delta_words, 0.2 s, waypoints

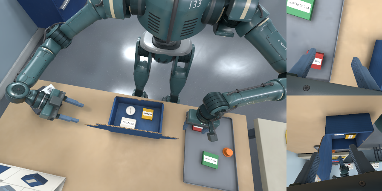R -272 584 187, 76 64 -13, 6 13 99, 60. L 227 638 129, -4 98 -20, -97 1 22, 72. Base. Camera 757, 1 91 41, 100 -1 0

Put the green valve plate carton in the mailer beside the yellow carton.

R right 0 L right 33 down 16 near 35 cw 2 open 22 B500500500
